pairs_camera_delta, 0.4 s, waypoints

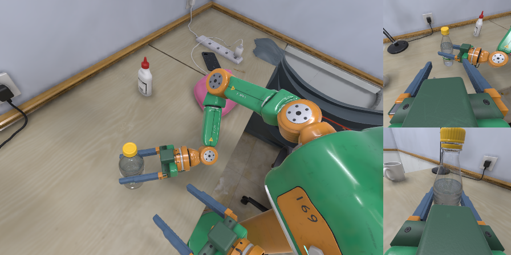R -179 109 494, -98 14 -14, -19 -81 55, 57. L -31 158 378, -71 -33 62, 69 -49 53, 80. Camera 596, 20 -58 -79

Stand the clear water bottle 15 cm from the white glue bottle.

R: position x=+7 y=-18 z=-26 rotation rx=+0.0 ry=+0.1 rz=-0.2 grip=-4 | L: position x=+0 y=+0 z=+0 rotation rx=+0.0 ry=-0.1 rz=+0.0
